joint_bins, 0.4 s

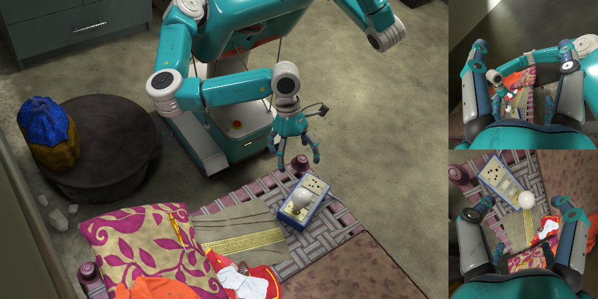R joints 91 61 -45 99 71 -94 121, 632 -238 234, 40 4 -91, 37 -92 12, 110, tips 0 -62 123, 61 0 123, 0 61 123, -62 0 123. L joints 99 22 -14 142 -117 79 -31, 298 -51 502, 14 -99 -7, -96 -15 23, 126, tips 0 73 123, 73 0 123, 0 -73 123, -73 0 123. Torso joints 71. Camera 1077 -833 1123, -48 39 -78, 54 84 9

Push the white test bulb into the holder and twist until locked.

done
